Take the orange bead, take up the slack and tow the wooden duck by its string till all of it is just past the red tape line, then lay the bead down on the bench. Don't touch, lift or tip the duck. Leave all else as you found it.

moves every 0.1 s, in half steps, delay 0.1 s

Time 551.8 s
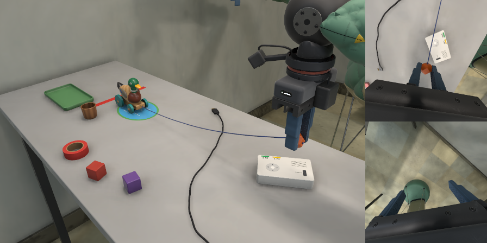C530 R549553570500600500501500600110e605552669 L546579360500600500575500566024e650554294

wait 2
L503496503
hold
L503496503
hold
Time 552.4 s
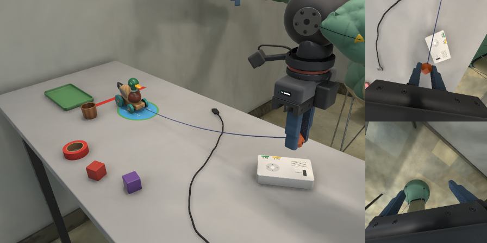C530 R549553570500600500501500600110e605552669 L546579360500600500575500566024e650554294

hold
L490506495
L475518488
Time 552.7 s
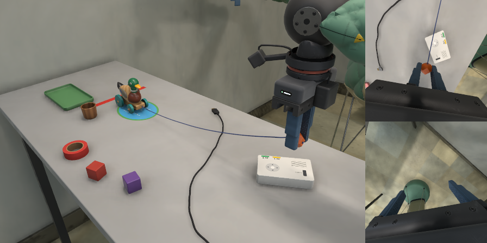C530 R549553570500600500501500600110e605552669 L546579360500600500575500566024e650554294

L460534480
L447544475
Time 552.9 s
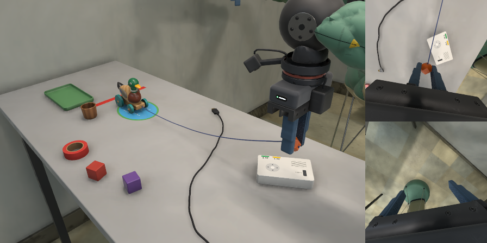C530 R549553570500600500501500600110e605552669 L543581359500600500575500566024e648554294

L446554474
L454560477e472506504
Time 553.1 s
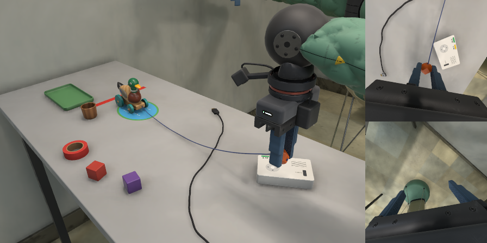C530 R549553570500600500501500600110e605552669 L537586356500600500575500566024e645555295

Re490512495 L468562483
L483554491e486508499
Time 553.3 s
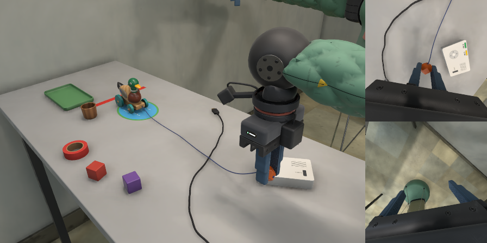C530 R549553570500600500501500600110e606552669 L532594353500600500575499566024e643556295

L493548495
L499536501
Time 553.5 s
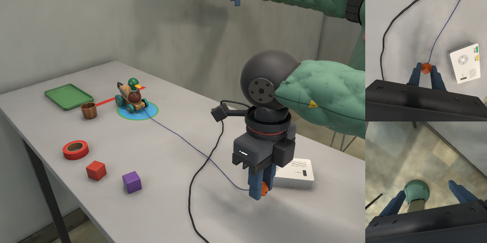C530 R549553570500600500500500600110e605553668 L530601352500600500575500566024e642557295

L503528503
L501516501
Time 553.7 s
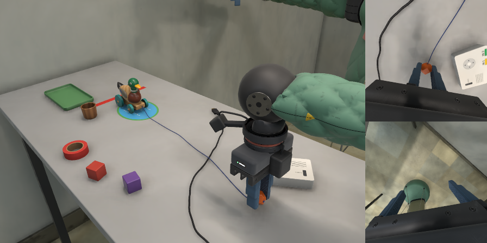C530 R549553570500600500501500600110e605553668 L529605351500600500575500566024e642557295

L501506501
hold
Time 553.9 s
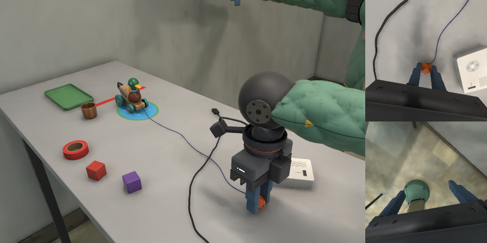C530 R549553570500600500501500600110e605553668 L529607351500600500575500566024e643558295

hold
L503498503500500500526
L503494503
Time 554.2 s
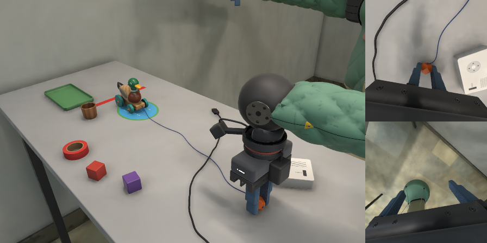C530 R549553570500600500501500600110e605553668 L529608351500600500575500566024e643558295

L501482501
L501464501
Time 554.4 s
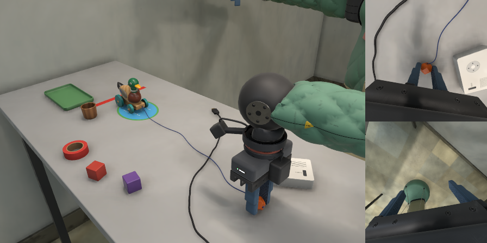C530 R549553570500600500501500600110e605553668 L529607352500600500575500566039e643558295

L501438501
L501416501500500500510
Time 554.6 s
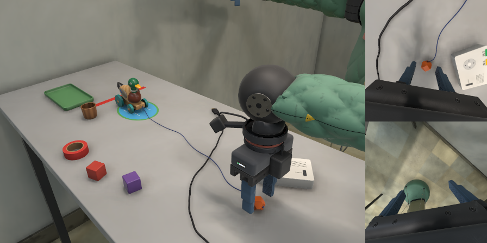C530 R549553570500600500501500600110e605553668 L529603352500600500575500566050e642557295

L501412501
L501414501500500500510
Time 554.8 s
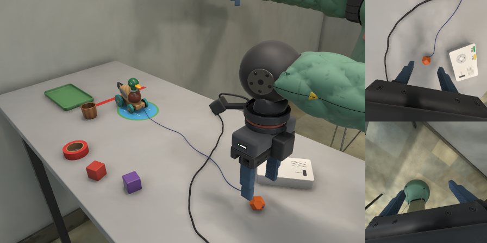C530 R549553570500600500501500600110e605553668 L529591352500600500575500566060e641556295

L501430501
L503454500
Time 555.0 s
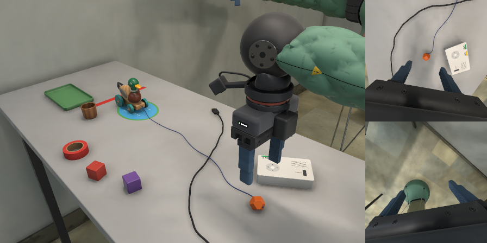C530 R549553570500600500501500600110e605553668 L529584352500600500575500566070e640555296

L503474500
hold
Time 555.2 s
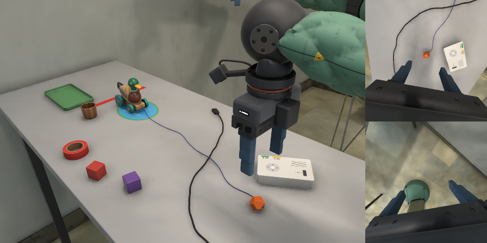C530 R549553570500600500501500600110e605553668 L529581351500600500575500566070e639555296

hold
hold
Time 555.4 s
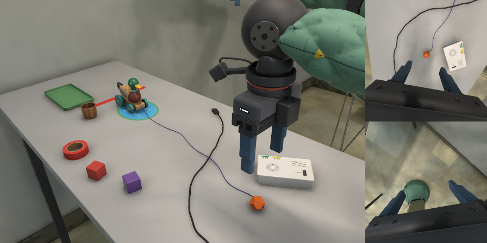C530 R549553570500600500501500600110e605553668 L529580351500600500575500566070e639555296

hold
hold
